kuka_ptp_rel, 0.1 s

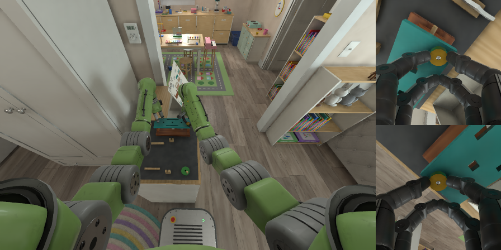R joints -21 49 1 59 124 137 100, 648 -8 121, 5 -5 -100, 67 75 0, 17, tips 18 -16 146, 18 17 146, -18 3 146, -18 -7 146. L joints 2 43 16 49 53 -133 -103, 680 199 121, 3 -6 -100, 87 49 0, 17, tips 18 16 146, 18 -17 146, -18 -4 146, -18 6 146. Torso joints 731. Base. Camera 124 -9 752, 62 2 -79, 2 -100 -1

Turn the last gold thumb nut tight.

R: PTP_REL {A1 -0.04, A2 0.21, A3 -0.32, A4 0.12, A5 -1.53, A6 1.79, A7 10.95}
R: GRIP(2.4)
L: PTP_REL {A1 0.04, A2 0.14, A3 -0.56, A4 0.60, A5 1.41, A6 -1.88, A7 -11.32}
L: GRIP(2.8)
